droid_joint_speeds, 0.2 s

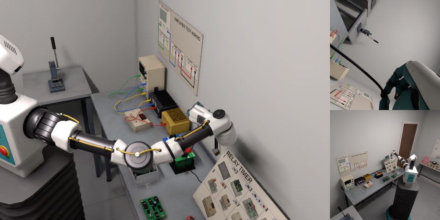R joints 34 80 53 146 -96 -153, 438 -578 446, 94 29 -15, -29 96 1, 2, tips 17 35 106, 18 58 108, 6 45 63, -10 43 56, -22 41 51. Torso joints 451. Base. Camera -593 -932 1207, 73 36 -58, 47 -88 3

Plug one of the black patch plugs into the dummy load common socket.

[0.30, 0.12, 0.06, 0.24, 0.07, -0.08, 1.00, -0.002, -0.012, 0.008, -0.003, 0.012, 0.008, 0.000, 0.000, 0.000, 0.000, 0.000, 0.000, 0.000, 0.000, 0.000, 0.000, 0.000, 0.000, 0.00]
